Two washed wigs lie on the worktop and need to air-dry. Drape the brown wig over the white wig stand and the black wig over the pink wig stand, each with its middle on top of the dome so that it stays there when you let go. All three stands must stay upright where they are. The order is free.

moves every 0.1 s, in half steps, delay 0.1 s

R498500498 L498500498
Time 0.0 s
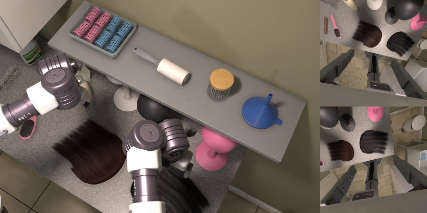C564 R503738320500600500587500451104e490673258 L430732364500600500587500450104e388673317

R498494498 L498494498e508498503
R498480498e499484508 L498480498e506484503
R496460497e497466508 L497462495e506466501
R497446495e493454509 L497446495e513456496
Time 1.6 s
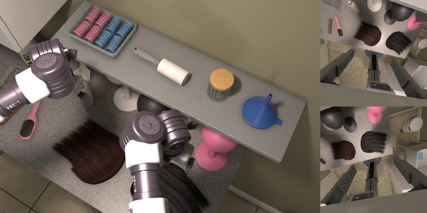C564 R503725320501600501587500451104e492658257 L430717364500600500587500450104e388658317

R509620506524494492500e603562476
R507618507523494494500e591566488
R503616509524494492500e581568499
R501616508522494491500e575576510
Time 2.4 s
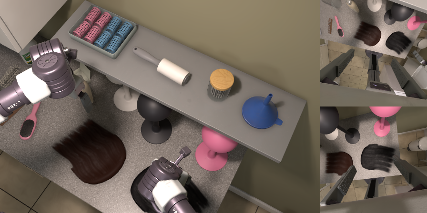C564 R506773324512595529591502458104e525683253 L430717364500600500587500450104e389658317

R503616507522494491500
R503616507522494491500e542602531
R503614507522494491500e538608528
R503616505522494491500e537618520
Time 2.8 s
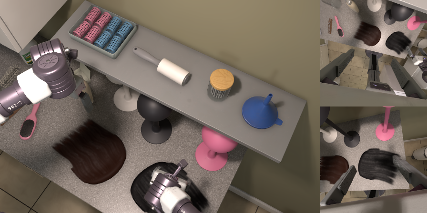C564 R507795325515589542592502462104e532698258 L431717364500600500587500450104e389658317

R505614505522494491500e538634506
R503614505522494491500e538650490
R503614507522494489500
R503616505522494489500
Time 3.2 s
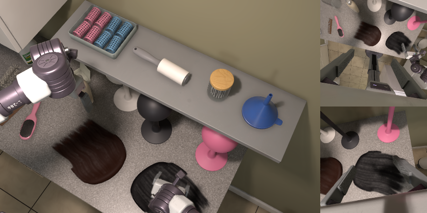C564 R508817327518582555594502466104e539722260 L431717364500600500587500450104e388658318

R503612505522496489500 L496500497
R501600504518500491500e505644432
R497584506515504492500e490618458
R485562508509512495500e480586499
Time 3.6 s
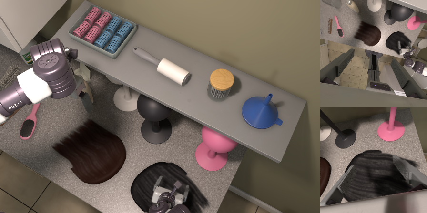C564 R509837328522574564594501467104e542749250 L431717364500600500587500450104e389658317

R474546510505520497500e472564534
R463532514500526500500e465558553
R462528512500528502500e459570544
R462522512500528502500e447592528
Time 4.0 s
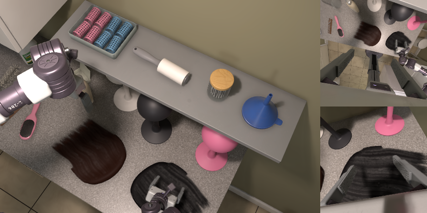C564 R504846330531572562589500455104e538764253 L431717364500600500587500450104e389658318

R464522511498528500500e430626505
R464522509498528500500e412642490
R465524507498530502500e399640484
R465524507498530502500e400614492
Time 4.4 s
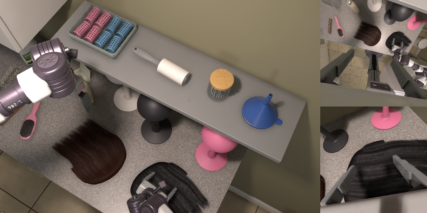C564 R499850332540573556581500441104e526785255 L431717364500600500587500450104e389658318

R467522507498528502500e408584504
R475514504498520500500e442544509
hold
R496498499
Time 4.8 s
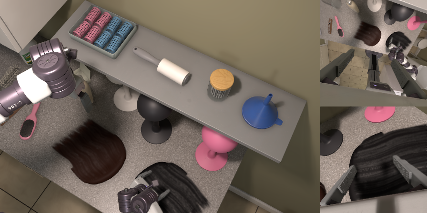C564 R493855334548574546569500428104e509803254 L430717364500600500587500450104e389658317

hold
hold
hold
hold
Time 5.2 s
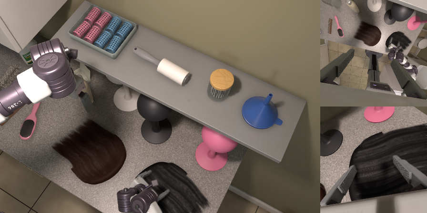C564 R493855334549574546568500427104e509803254 L431717364500600500587500450104e389658318

R496496497
R496496497
R496496497
hold
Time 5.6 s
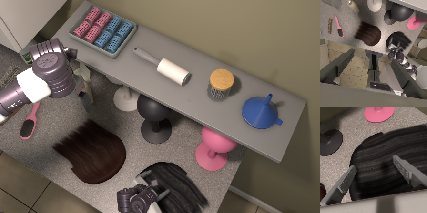C564 R492854333549574546569500427104e509803254 L430717364500600500587500450104e389658318

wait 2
R498500500
R498506500
R498510498
R498512498
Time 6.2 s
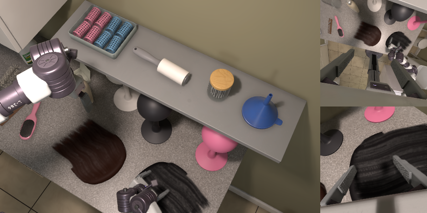C564 R492855334549574546569500427104e509803255 L430717364500600500587500450104e389658318

R498512498
R498510498
R498510498
R498510498
